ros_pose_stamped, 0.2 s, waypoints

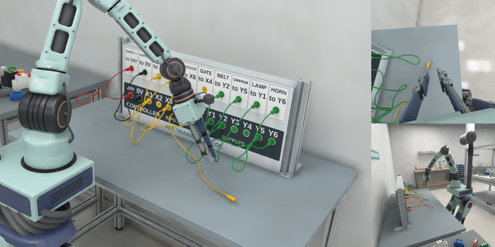R 357 -331 166, 10 -46 -88, -98 -21 0, 28. Base. Camera -715 -863 796, 79 46 -41, 52 -85 6
pose: {position: {x: 0.3567, y: -0.3313, z: 0.1662}, orientation: {x: 0.755, y: -0.608, z: 0.191, w: 0.153}}
gripper: {position: 0.0275}
base: {forward: 0.0000, left: 0.0000, turn_left: 0.000}

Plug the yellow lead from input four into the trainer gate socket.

pose: {position: {x: 0.3609, y: -0.3400, z: 0.1386}, orientation: {x: 0.704, y: -0.665, z: 0.182, w: 0.170}}
